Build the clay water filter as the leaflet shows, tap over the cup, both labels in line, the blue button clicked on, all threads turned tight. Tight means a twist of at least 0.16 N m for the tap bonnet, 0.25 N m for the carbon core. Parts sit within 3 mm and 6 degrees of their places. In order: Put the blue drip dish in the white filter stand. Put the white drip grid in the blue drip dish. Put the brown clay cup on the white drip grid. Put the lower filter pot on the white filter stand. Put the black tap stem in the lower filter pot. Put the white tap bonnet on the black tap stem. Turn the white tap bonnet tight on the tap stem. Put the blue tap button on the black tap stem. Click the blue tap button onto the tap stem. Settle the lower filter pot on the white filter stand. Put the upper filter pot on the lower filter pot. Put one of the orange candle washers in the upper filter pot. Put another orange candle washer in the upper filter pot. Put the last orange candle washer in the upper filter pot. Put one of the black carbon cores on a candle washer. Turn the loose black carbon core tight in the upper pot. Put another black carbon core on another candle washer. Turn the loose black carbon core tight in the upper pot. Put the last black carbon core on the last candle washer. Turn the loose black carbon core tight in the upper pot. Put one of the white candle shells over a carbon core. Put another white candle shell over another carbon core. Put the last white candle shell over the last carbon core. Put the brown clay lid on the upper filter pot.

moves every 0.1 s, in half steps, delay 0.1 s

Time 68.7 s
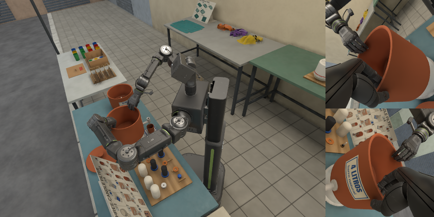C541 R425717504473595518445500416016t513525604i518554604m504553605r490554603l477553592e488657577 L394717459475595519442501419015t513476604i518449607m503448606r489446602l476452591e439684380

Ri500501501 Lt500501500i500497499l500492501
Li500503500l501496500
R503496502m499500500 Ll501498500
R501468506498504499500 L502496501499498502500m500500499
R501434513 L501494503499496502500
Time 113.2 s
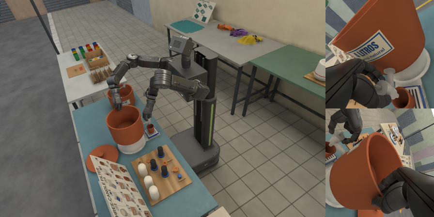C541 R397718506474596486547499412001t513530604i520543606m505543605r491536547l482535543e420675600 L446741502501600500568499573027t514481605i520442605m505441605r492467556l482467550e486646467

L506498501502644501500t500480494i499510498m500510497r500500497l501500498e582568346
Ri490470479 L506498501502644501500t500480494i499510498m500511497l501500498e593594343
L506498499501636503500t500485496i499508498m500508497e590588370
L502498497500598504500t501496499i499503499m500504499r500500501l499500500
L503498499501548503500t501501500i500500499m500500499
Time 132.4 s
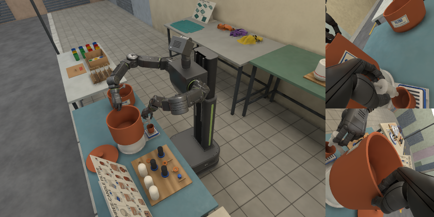C541 R397718506475596486547500412001t513530604i520543606m505543605r491536547l482535543e420675601 L446742502500600499595500470026t513479604i520440606m505441605r492466553l483467548e502661439

L502500501501416498500t500503500i500499499m500499499e453518523
L501500503501376498500t500503500i500498500m500498500e419506553
L501498503502360501500t500505500i500495500m500495500e401464598
L501498503499356502500t500505500i500495500r500500501l500500501e400424641
L501496503497354501500t500501500i500501500m500499500r500500502e415400673
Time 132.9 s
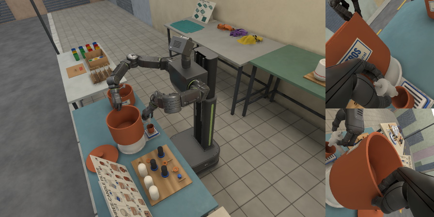C541 R397718506475596486547500412001t513530604i520543606m505543605r491536547l482535543e420675600 L446742502501600501594499534035t513484604i520436605m505437605r492466553l482467548e494663445

L502498501497354501500l500500501e437402687
L501496498496360502500t499497500i500503500l500500501e457428667
L501496498496398502500t499495500i500505500m501504500e475460616
L500496500497440501500i500505500m501504500
Li500505500m500504500
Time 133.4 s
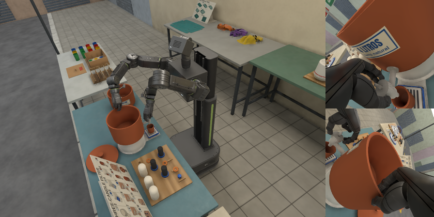C541 R397718506475596486547499412000t513530604i520543606m505543605r491536547l482535543e420675600 L446742502500600500531500595031t512482604i520439605m505438605r492466555l482467550e481646477

L503498499t501502500i500504500m500504500
Lt501498500i500502500m500501500
Lt502489498i499505499m500504499r500500499l500500499
Lt502480495i499508497m500507497r500500497l501500498
Lt502479494i499510497m499508497
L502498501500512500500t503479494i499512497m499509497l501500498
L500498500502534501500t502486497i499509499m500506499r500500498l500500498
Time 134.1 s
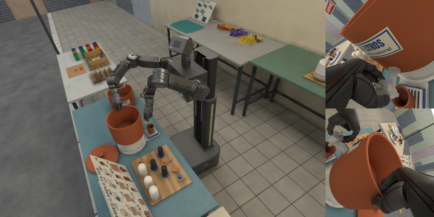C541 R397718506475596486547499412000t513530604i520543606m505543605r491536547l482535543e420675600 L446742502500600500525500597025t512480604i520442605m505443604r492466553l483467548e480646480

L500498500502556501500i498509498r500500498l500500498
L502498501501568503500r500500498l500500498
L502498501499572502500t502485496i499508498m500505498r500500498l500500498e520504449
L503498502500572500500r500500498e519522427
L503498502500572500500r499500498l500499498e521530417
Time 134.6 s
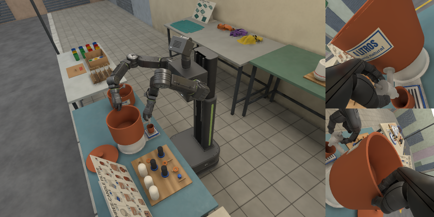C541 R397718506475596486547499412000t513530604i520543606m505543605r491536547l482535543e420675600 L446742502500600500557500582025t512480604i520443606m505443605r492466550l482467546e484644475

L502498501500572500500r499499498
L502498501500572500500
L503498502500570500500
L503498502502570501500e542524429
L503498502502570501500e545542417
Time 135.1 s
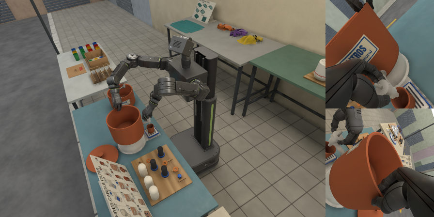C541 R397718506475596486547499412000t513530604i520543606m505543605r491536547l482535543e420675601 L446742502500600500591500542025t512480604i520442606m505443605r491466548l482466544e490648460

L504498500502572501500e549556410
L504498500500572500500t502484496i498510497m500507498r500499499l500499499e550558416
L504498500499572502500t502482495i498511497m500508497e550556427
L504498500500572500500t502480494i498513496m500509496e547550440
L503498499502558501500r500499499
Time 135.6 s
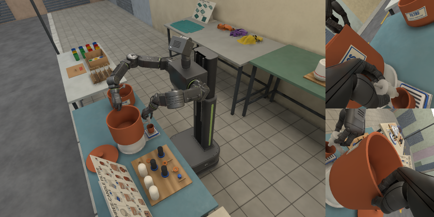C541 R397718506475596486547499412000t513530604i520543606m505543605r491536547l482535543e420675601 L446742502500600500600500491025t512479604i520442606m505442605r491465547l482465543e499657444

L502496501502536501500e522520476
Lr500499500
hold
hold
L503498502500500500500
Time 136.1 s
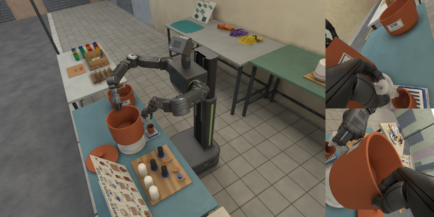C541 R397718506475596486547499412000t513530604i520543606m505543605r491536547l482535543e421675601 L446742502499600500594501466024t511479604i520442606m505442605r492464547l482465543e504662438

hold
hold
L504498500500492500500t502485496i499510498m500507498
L504498500500484500500t501495499i500503499m500502499
L503496502500478500500t500501500i500499500m500499500
L502496504498470499500t500502500i500499500m500499500
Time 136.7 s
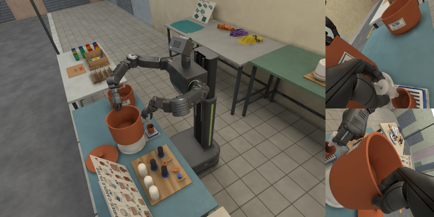C541 R397718506475596486547499412000t513530604i520543606m505543605r491536547l482535543e420675601 L446742502499600500595501470026t511479604i520441606m506441605r492464547l482465543e504663438

L502498504499442497500t501502500i499498500m500499500e463504522
L502498504499408497500t501502500i500498500m500498500
L502500504500382500500t501505500i500494500m500495500r500501501l500500501e416486570
L501498503499372502500t501506500m500494500r500500503l501502502e408446613
L502498501499368502500t501504500m500496500r500501503l500501504e416412650
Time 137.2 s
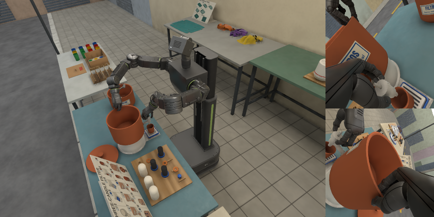C541 R397718506475596486547500412000t513530604i520543606m505543605r491536547l482535543e421675600 L446742503501600501597498525035t512484604i520436606m506437605r492464548l482465543e495663443

L500498500497368501500m500499500r500501506l500501503e431408664
L501498498497366501500e448420666
Rt507546463m497478484 L501498498497372501500r500501504l500500503e465442650
L501496498497408501500r500501502e481464606
L502496501497450501500
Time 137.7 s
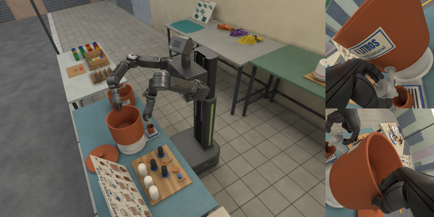C541 R397718506475596486547499412000t512530604i520543606m505543605r491536547l482535543e420675600 L446742503500600501537499593040t512487604i520434606m506434605r492466554l482467548e482647474

Lr500500501
Lt500497500i500504499m500503500l501501501
Lt500492500i500506499m500508500
Lt500495500i500506500m500505500
Lt500496500i500504500m500505500
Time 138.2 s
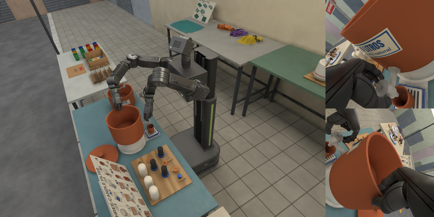C541 R397718506475596486547499412000t512530604i520543606m506543605r491536547l482535543e420675600 L446741503500600500525500597031t512483604i520438605m506439605r492466555l482468550e481645482

Lt500497500i500504500m500501500
Li500502500
Lt500498500m500502499
Lt501490498i499505499m499506498r500500498l500499499
Lt502483495i499509497m499510496l500500498
Lt502480494i498511497m499511496r500500497
L503500499500504500500t502480494i499511497m500511496l501500498
L503498499500522500500t501481494m500511497r500500498l501499498
L503498499500542500500t500487497i499508499m500508498r500500498
L503498499500556500500r500500498l500500498
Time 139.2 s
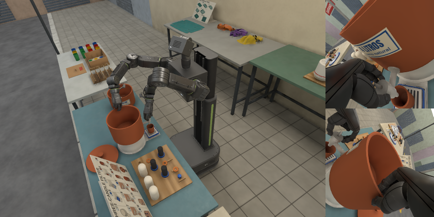C541 R397718506475596486547499412000t512530604i520543606m506543605r491536547l482535543e420675600 L446741503500600500528500596025t513479604i520442605m505442605r492466552l483467547e481644481

L503498499502564501500r500500498l500500498e520496461
L504500500502566501500r500500498e518506445
L503500502500566500500e517520428
L503500502500566500500m500507498r500499498l500499499e520526423
L502498501500566500500t500485496i499509498
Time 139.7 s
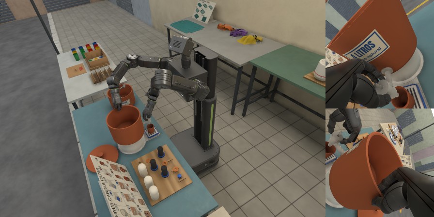C541 R397718506475596486547499412000t512530604i520543606m506543605r491536547l482535543e420675600 L446741503500600500566500575025t513480604i520441606m505442605r492466550l482467545e485644473

L502498501502566501500t499483495i499510497m500508497l500499499
L503498502500566500500t498481494i499511497m500509497r499499499l500499499
L503498502500566500500t497480494i499512497e534520434
L503498502500562500500e535536425
L504498500502544501500t495481494r500499499
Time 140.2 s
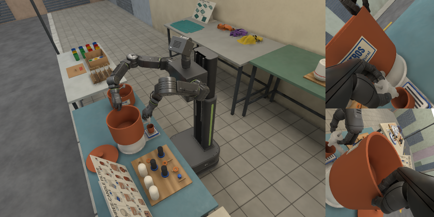C541 R397718506475596486547499412000t512530604i520543606m506543605r491536547l482535543e421675600 L446741503500600500593500536024t516479604i520442605m504443605r491465548l482465543e491647460

R503498499500500500500 L502500501500488500500e492494516
Lt493482494
Rt508547462m497479485 L501498503
hold
hold
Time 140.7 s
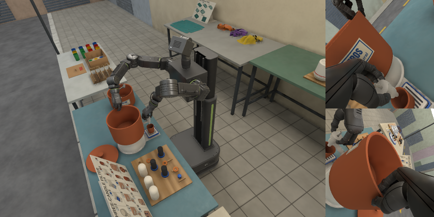C541 R397718506475596486546499411000t512530604i520542606m506543605r491536547l482535543e420675600 L446741503501600500595500532024t514478604i520442606m504442605r492464547l482465543e492648458

L503500499500514500500e507514478
L502500501501530503500e517528454
L503500499501544503500t495482494e526540439
L503500499502546501500e531540439
L502500501500534500500
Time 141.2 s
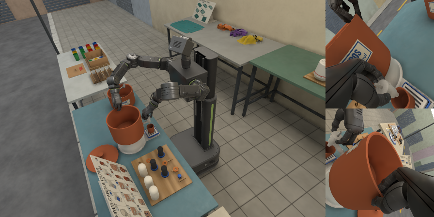C541 R397718506475596486546499411000t512529604i520542605m505543605r491536547l482535543e420675600 L446741503500600500598500520024t514478604i520441606m504443605r492464547l482465543e494651453

Lt493482494m502509497
R503498502
hold
Lt492481494
hold
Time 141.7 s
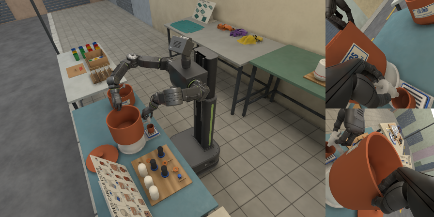C541 R397718506475596486546499411000t512529604i520542605m505543605r491536547l482535543e420675601 L446742502500600500600500506024t514479604i520441606m505443605r492464547l482465543e496654448

Rt502529486i495483491m499489493 L502500501500498500500t495490498i500506499m501504499
Rt500499500i500499500m500499500 L502500501500490500500t501500500i500499500m499500500
Ri500501500m500501500 L502500501500482500500t501501500m500499500
Rt500499500i500502500m501501500 L502500504500478500500t500501500i499498500m500498500
Rt500500499i500503499m501502499 L502500501500482500500t500502500i500498500m500498500
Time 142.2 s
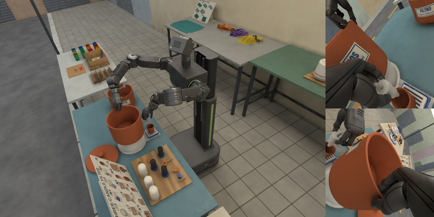C541 R397718505475596486547499411005t512527604i520544606m505544605r491536547l482535543e420675601 L446741502500600500599500511027t515481605i520440606m504442606r492464547l482465543e496655448

Rt500499499i500504500m500503500 L502498501500488500500t500502500i500497500m500497500
R502482501t501494500i500512499m500510500r500498502l500499503 L502476501t499507500i500493500m500492500r500500502l500501502
R502454501t500492500i500516498m500512500r500497503 L502438501i500495500m501493500r500501503l501502503
R499428509500502500500t500495500i500511499r500499505l501498505 L502400501r500503504l500502504
R497416524501508498500t500499500i500504500m500505500r500500503l500500503 L503376502r500501505l500501502e571430504
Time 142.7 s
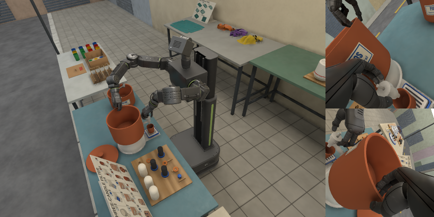C541 R396715506475596486547499412019t513522604i520554605m505553605r491534549l481534545e421674600 L446738502500600500598500519039t514486605i520434606m504435606r492464549l482466544e496653450

R492426547500514496500r500500502 L506368499l500500501e581432503
R484450570501522491500r500500502l500500501e513476555 L505364496t499500500r500500503l500500501e582442501
R478476588500526488500l500500501e515488571 L510380476500496500500t499496499i500502499m500502499r500500503l501500503e584462486
R475492597500530488500r500500502 L522408446500490500500t500489499i500505499m500505499r500500501l501500502e588488468
R476500598502532489500r500500502l501500501 L533458417500486500500t500496500i500502500m500502500r500500501l500500502e585514451
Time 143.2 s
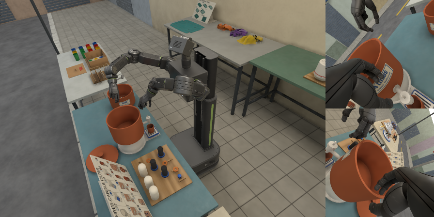C541 R394703516477597489537498407025t513521604i520558605m505558605r491534553l481534548e423669608 L446712501500600500598500520041t513488605i520434606m505433605r492466554l482467548e512640449

R476502598502532489500 L541510401500484500500t500502500e574542438
R477502597502532489500 L540554398500484500500l500500501e554574428
R476504598503530488500r500500501l500499501 L538582406500484500500e541592427
R475506600503530488500 L532602419498486499500t500501500e526606432
R475504600501530487500 L528614433498488499500e516604444
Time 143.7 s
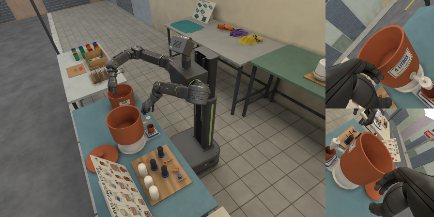C541 R388703539484599494512496401025t513521604i520558605m505558605r492534555l482533550e429670628 L454715481499600501595500531038t512486604i520436606m505436605r492466555l482467550e529654434

R475504600500532488500 L522622450498490499500e501606453
R475504600500532488500 L516628467e490596463
R475504600502530489500 L509632482e478600472
R475504600502530489500 L505634492e469594481
R475504600503530488500 L504634498e464598489
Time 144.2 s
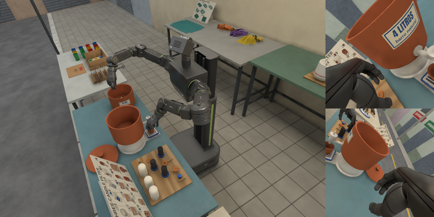C541 R383704560492600497489496401025t513521604i520558605m505558605r492534556l482533550e435674640 L457741472500600500593500536038t513486604i520436606m505435605r492466555l482467550e527675426

R476502598502532489500 L502634501e463596496
R478502592502530489500 L503630502e472596496
R481502583501526491500 L503618502e476588504
R485502561503518492500 L502590501
R493500534502510497500 L502552501
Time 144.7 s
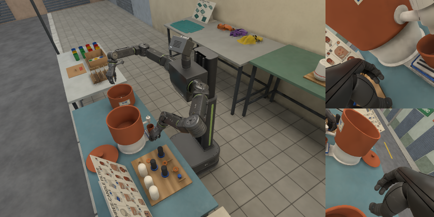C541 R378705578499600499470498405025t513521604i520558605m505558605r492534556l482533550e440676647 L457766472500600500593500536038t513486604i520436606m505435605r492466555l482467550e522690425

R499498513
hold
hold
R503498499500500500500
hold
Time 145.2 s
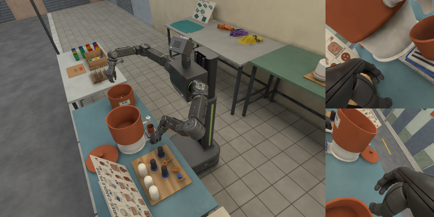C541 R377705582500600500466500406025t513521604i520558605m505558605r492534556l482533550e441677648 L457773472500600500593500536038t513486604i520436606m505435605r492466555l482467550e520695426

R503492499e497492498 L501492498e500492500
R503480499e498480499 L503480499e500480500
R503464499e498464499 L503464499e499464502
R503450499e498450499 L502450501e497450501
R503436499e498440496 L502436501e500440500
R503428499e498438496 L500428500e501436498
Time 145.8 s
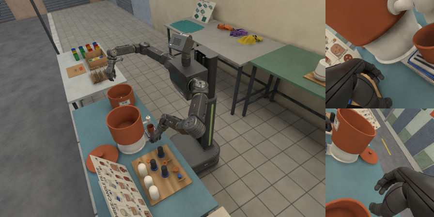C541 R377701582500600500465500406025t513521604i520558605m505558605r492534556l482533550e441672648 L458768472500600500593500536038t513486604i520436606m505435605r492466555l482467550e521690426

R503432499e498440496 L503432499e503438499
R503436499e498442496 L503436499e500440500
R503444499e499446497 L503446499e500446500
R502448501e498450499 L502450501e497452501
R502450501e498450499 L502452501e497452501
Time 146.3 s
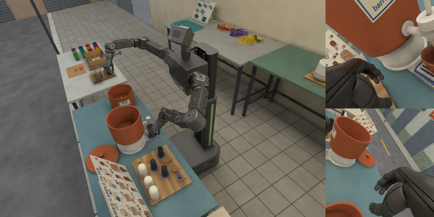C541 R377686582500600500465500406025t513521604i520558605m505558605r492534556l482533550e441658648 L457753472500600500593500536038t513486604i520436606m505435605r492466555l482467550e521675425

R502448501e498446499 L502448501e497448501
R504442500e498444499 L503442499e500444500
R504442500e498442499 L503442499e500442500
R504442500e498442499 L503442499e497442501
R503448499e498442499 L502450501e494444501
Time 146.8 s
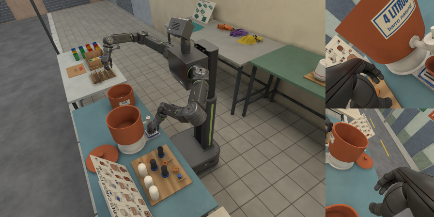C541 R377676582500600500465500406025t513521604i520558605m505558605r492534556l482533550e441649648 L457743472500600500593500536038t513486604i520436606m505435605r492466555l482467550e521666425

R503458499e498450499 L502460501e493454503
Re498468499 L502476501e494470501
R503488499
L501496498
hold
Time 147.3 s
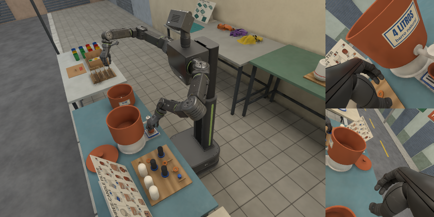C541 R377669582500600500466500406025t513521604i520558605m505558605r492534556l482533550e441640648 L457736472500600500593500536038t513486604i520436606m505435605r492466555l482467550e520658426

hold
hold
L522510469502498501500e545514493
L539524437500496500500e585520485
L555536407500494500500e617526486
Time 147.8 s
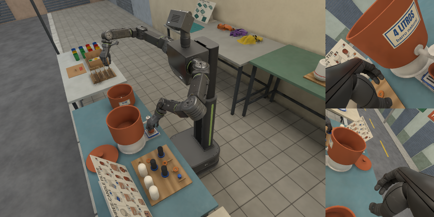C541 R377668582500600500465500406025t513521604i520558605m505558605r492534556l482533550e441640648 L458736471500600500593500536038t513486604i520436606m505435605r492466555l482467550e522658425

L563540395500494500500e624514490
L566542390500494500500
L563542391500494500500
L562542393499494502500
L562542393499494502500
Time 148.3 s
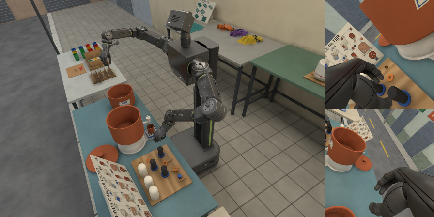C541 R377668582500600500465500406025t513521604i520558605m505558605r492534556l482533550e441640648 L470744450500600500592500540038t513486604i520436606m505435605r492466555l482467550e546661424

L565542392500494500500
L565542392500494500500
L563542391500494500500
L562542393498494499500
L562542393498494499500
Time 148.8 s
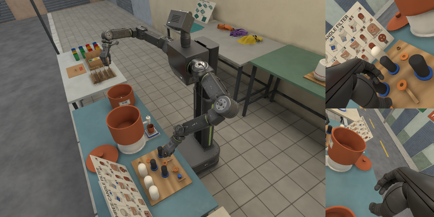C541 R377668582500600500465500406025t513521604i520558605m505558605r492534556l482533550e441640648 L484755425500600501590500544038t513486604i520436606m505435605r492466555l482467550e561660427

L559546398498494499500
L550556416
L536564442500496500500
L521562471
L509550489
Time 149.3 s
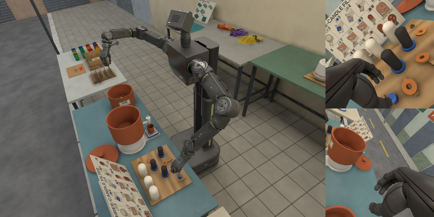C541 R377668582500600500465500406025t513521604i520558605m505558605r492534556l482533550e441640648 L494765407500600500588500547038t513486604i520436606m505435605r492466555l482467550e560662426

L504530498
hold
hold
hold
hold
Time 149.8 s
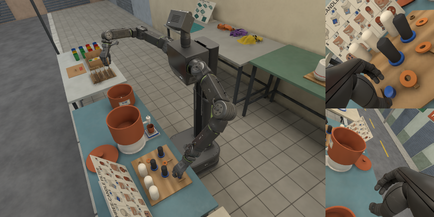C541 R377668582500600500465500406025t513521604i520558605m505558605r492534556l482533550e441640648 L495771406500600501588500547038t513486604i520436606m505435605r492466555l482467550e557666426

L500512500
L498524499497502501500
L498530499
L499528502
L502522501500500500500
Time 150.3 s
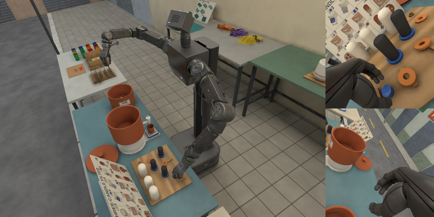C541 R377668582500600500465500406025t513521604i520558605m505558605r492534556l482533550e441640648 L494775406500600500589500547038t513486604i520436606m505435605r492466555l482467550e556669426

L502518501
L502510501
hold
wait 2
Lt500495500i500507500m500506500
Lt500489500i500512500m500511500
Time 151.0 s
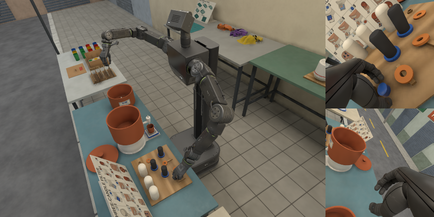C541 R377668582500600500465500406025t513521604i520558605m505558605r492534556l482533550e441640648 L494778406500600500588500547038t513486604i520436606m505435605r492466555l482467550e554672427

Lt500497500i500502500m500502500
Lt501491499i500504499m500504499r500500499l500500499
Lt500499500i500503499m500504499r500500501l501500500
Lt500497500i500505500m500505500r500500501
Lt500502500i500501500m500502500l500500501
